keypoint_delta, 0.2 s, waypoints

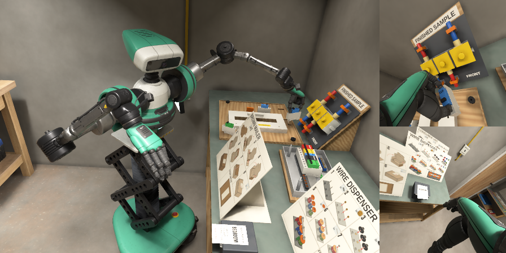R -97 516 674, 0 100 0, 81 0 -59, 96, tips 15 -12 123, 21 106 124, 4 106 125, -13 107 122, -28 104 102. L 582 641 1349, 1 100 -1, -95 1 -31, 25, tips 15 -19 124, 14 -73 125, 7 -45 63, -10 -43 56, -22 -42 51. Base. Camera 826, 1 49 87, 100 -3 0

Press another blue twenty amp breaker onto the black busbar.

R500500499 L500500500513499504485500495t501482496i502518496m500500500r500500501l500500500 B501500430
